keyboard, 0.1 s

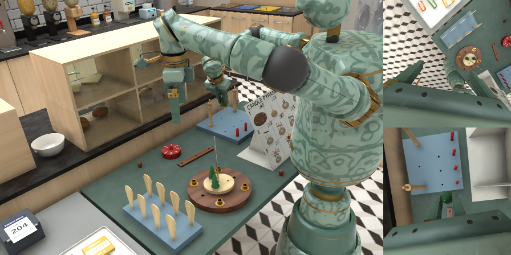R 101 635 1406, 24 94 24, 79 -5 -61, 24. L -60 373 799, 0 100 0, 9 0 100, 110. Base. Camera 853, -3 48 88, 100 7 0

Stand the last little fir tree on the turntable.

R> a6 r8 s20 k1 q4 x24
